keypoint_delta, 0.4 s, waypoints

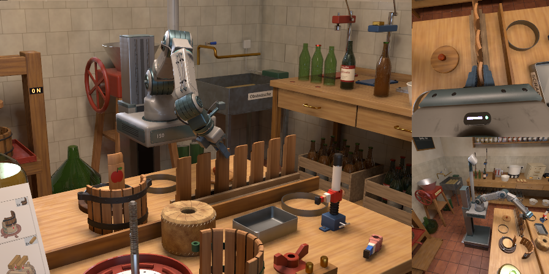R 63 516 1618, 51 78 35, 57 0 -82, 13. Base. Camera 681, 0 27 96, 100 0 0

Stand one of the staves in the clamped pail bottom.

R500493500508499489493499511 B500500500
